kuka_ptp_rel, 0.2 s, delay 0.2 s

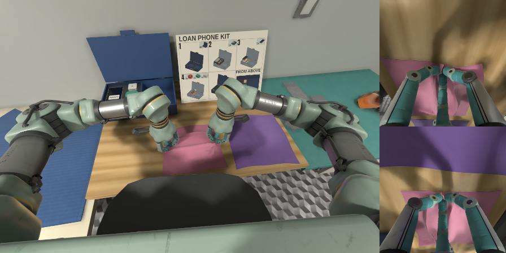R joints 65 36 -74 116 -148 119 61, 425 -138 16, 0 5 -100, -90 43 3, 4, tips 0 -10 147, 10 7 147, -7 3 147. L joints 71 26 -83 116 -144 113 85, 408 62 16, 1 -5 -100, 82 57 -3, 6, tips 0 9 147, 12 -8 147, -9 -5 147. Torso joints 381. Base. Head -4 53. Camera 99 -5 547, 60 -4 -80, -7 -100 0

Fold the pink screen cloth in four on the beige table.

R: PTP_REL {A1 0.09, A2 0.03, A3 0.02, A4 0.21, A5 0.04, A6 0.14, A7 0.11}
R: GRIP(0.3)
R: SET_thumb({thumb_x 0.0, thumb_y 2.4, thumb_z -0.4})
R: SET_middle({middle_x -2.7, middle_y 1.8, middle_z 0.5})
L: GRIP(0.0)
L: SET_thumb({thumb_x 0.0, thumb_y -3.1, thumb_z -1.1})
L: SET_index({index_x -3.1, index_y 2.0, index_z -0.5})
L: SET_middle({middle_x 0.5, middle_y 0.5, middle_z -1.0})
